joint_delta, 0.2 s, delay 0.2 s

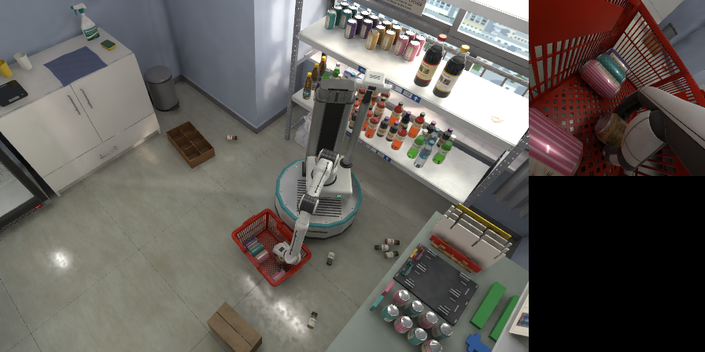R joints 19 85 74 -49 59 125, 467 -240 41, -8 18 -98, -72 -69 -7, 59, tips 22 26 176, 34 105 178, 9 106 178, -14 58 84, -30 58 76. Torso joints 96. Base. Camera 1425 -302 2333, -59 -4 -81, -8 100 1

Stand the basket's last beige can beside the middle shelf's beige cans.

R503427569498502496485t502531493i498485497m499484496r500501497l500501497 B500500500
